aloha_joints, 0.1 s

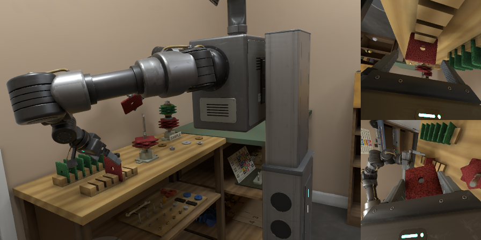R joints 101 25 -93 107 -39 12 -20, 500 49 285, 0 75 -66, 39 -61 -69, 85. L joints 80 62 -96 108 -45 23 48, 466 249 100, -2 -71 -71, 100 -3 0, 110. Torso joints 720. Base. Camera -313 910 418, 55 -82 -19, -84 -55 -6
[1.404, 1.075, -1.681, 1.884, -0.785, 0.407, 0.839, 1.00, 1.764, 0.434, -1.622, 1.875, -0.678, 0.210, -0.356, 0.78, 0.720, 0.000, 0.000, 0.000]

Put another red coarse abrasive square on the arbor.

[1.407, 1.075, -1.680, 1.885, -0.787, 0.408, 0.841, 1.00, 1.759, 0.555, -1.654, 1.897, -0.596, 0.278, -0.814, 0.77, 0.719, 0.000, 0.000, 0.000]
